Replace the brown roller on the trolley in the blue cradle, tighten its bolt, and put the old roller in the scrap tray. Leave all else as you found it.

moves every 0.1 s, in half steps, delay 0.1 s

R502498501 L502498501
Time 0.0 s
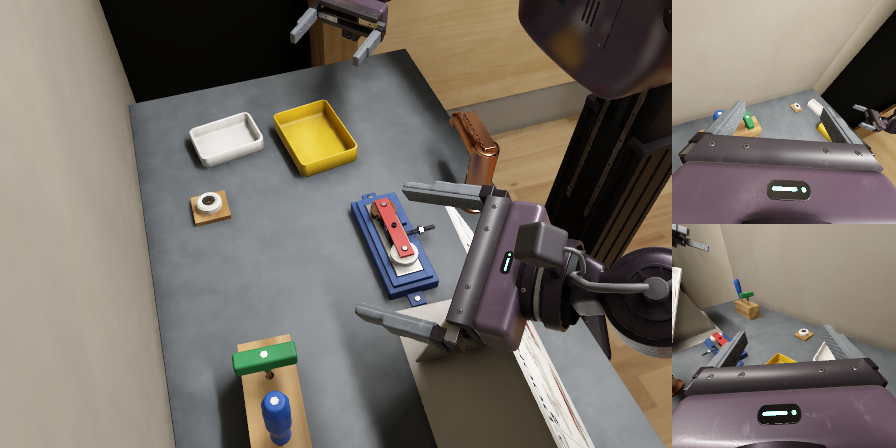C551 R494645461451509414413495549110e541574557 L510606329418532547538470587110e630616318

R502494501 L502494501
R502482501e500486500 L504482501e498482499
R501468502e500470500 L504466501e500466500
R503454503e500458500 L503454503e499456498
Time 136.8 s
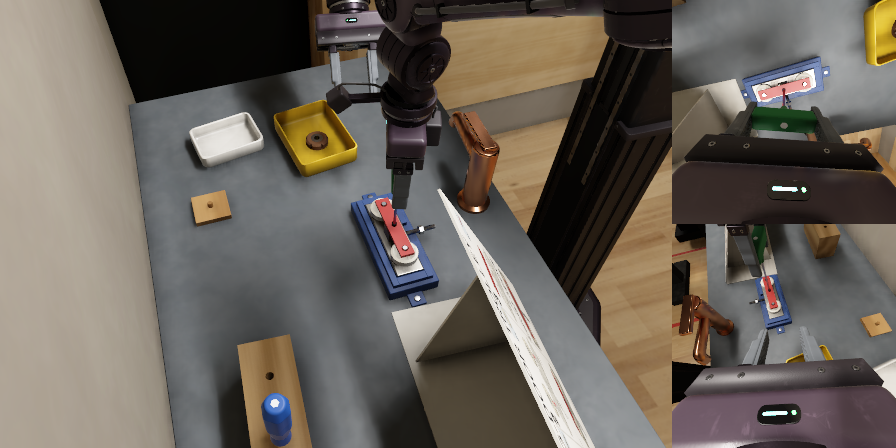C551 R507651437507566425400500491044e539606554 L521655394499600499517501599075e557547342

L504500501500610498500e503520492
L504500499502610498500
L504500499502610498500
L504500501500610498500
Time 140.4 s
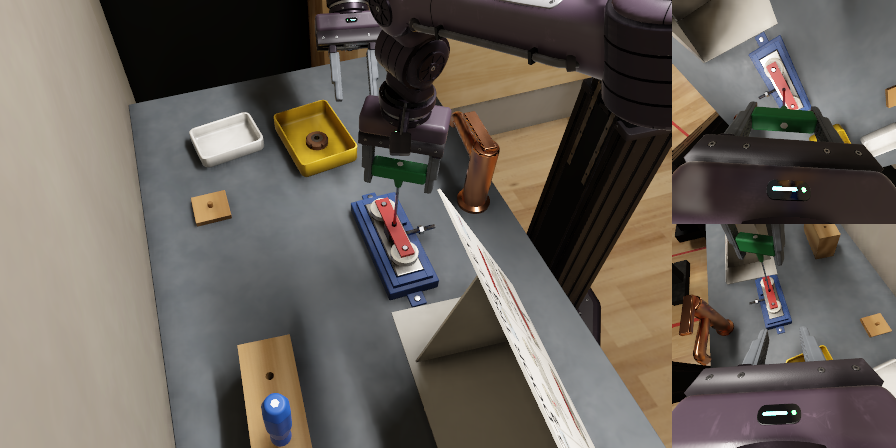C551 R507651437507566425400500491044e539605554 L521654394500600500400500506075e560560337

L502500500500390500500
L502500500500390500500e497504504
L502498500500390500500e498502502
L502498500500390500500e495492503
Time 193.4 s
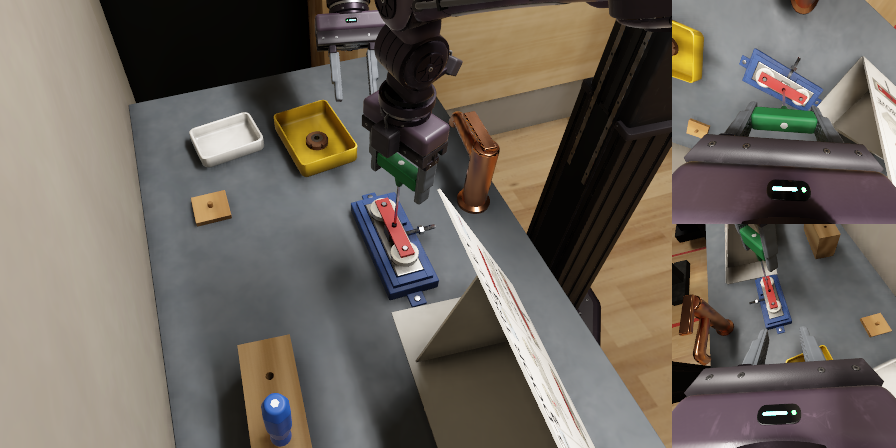C551 R507651437507566425400500491044e539606554 L521654393500600500566500425075e557544342

L502504500
L502504500
L502506500
hold
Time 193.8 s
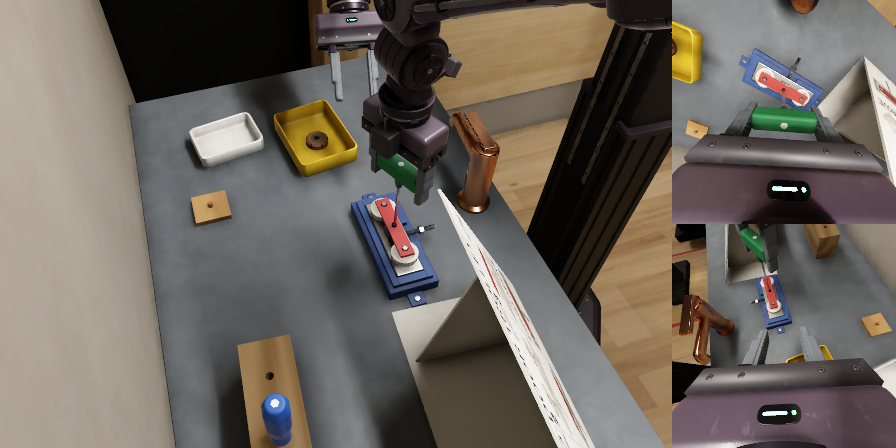C551 R507651437507566425400500491044e539606554 L521655393500600500566500425075e556544343

hold
L502500500500490500500
L504496501500480500500
L504496501500468502500
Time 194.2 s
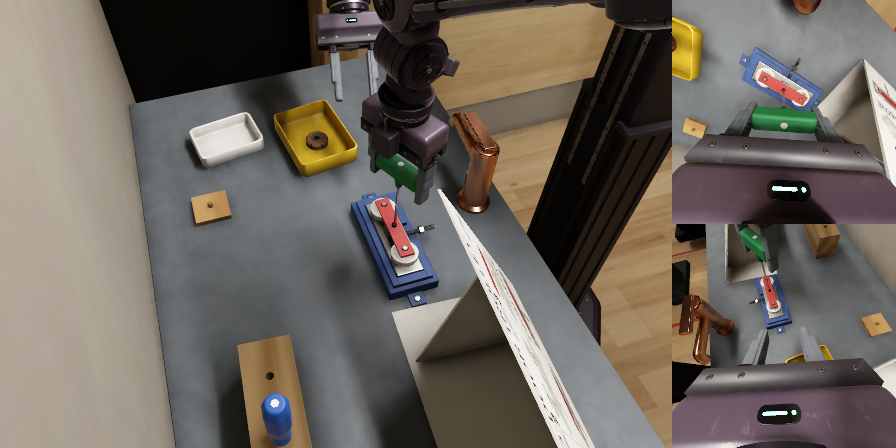C551 R507652437507566425400500491044e539606554 L521655394501600500571500430075e556545342

L504496501500454502500
L504498501500428500500
L504498501500404500500e503512492
L502498498500392500500
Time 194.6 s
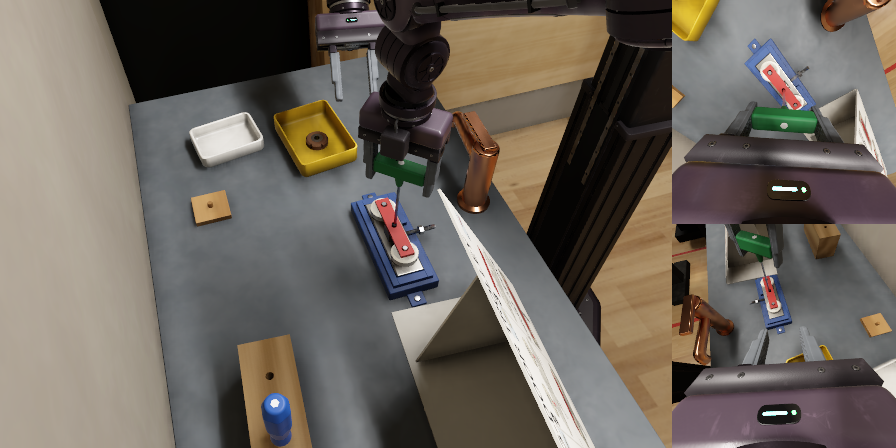C551 R507651437507566425400500491044e539606554 L521654394500600500597500475075e557547341

L502498500500390500500
L502498500500390500500
L504498503500390502500e503516494
L504498503500390502500
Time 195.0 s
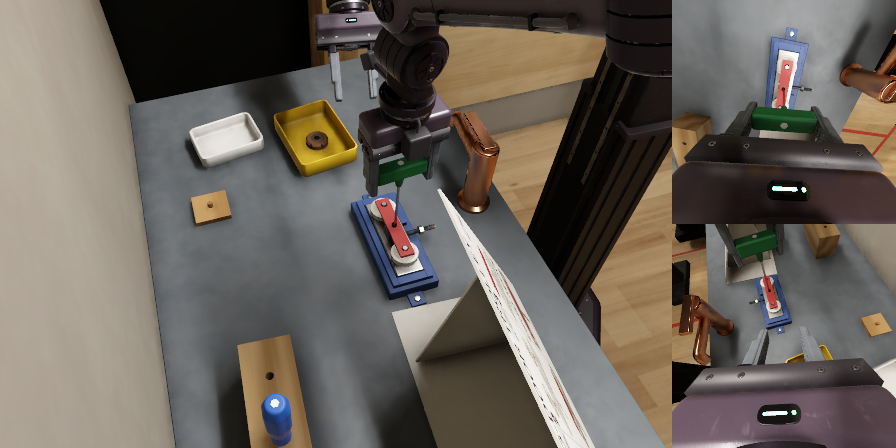C551 R507651437507566425400500491044e539606554 L521654394500600500583500555075e558551339

L504498503500390500500
L502498500500390500500
L500500500500390500500e498512500
L502500500500390500500
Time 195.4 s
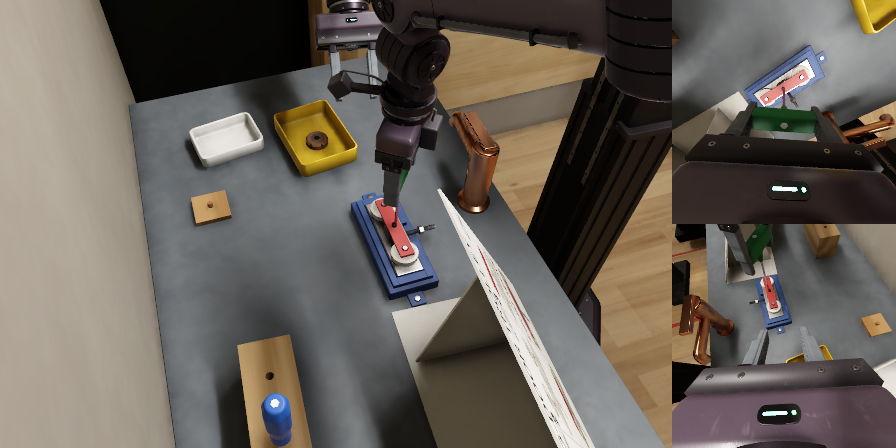C551 R507651437507566425400500491044e539606554 L521654394501600500515500599075e559555338

L502498502500390502500
L502498502500390502500
L502498500500392500500e500514500
L502500500500390500500
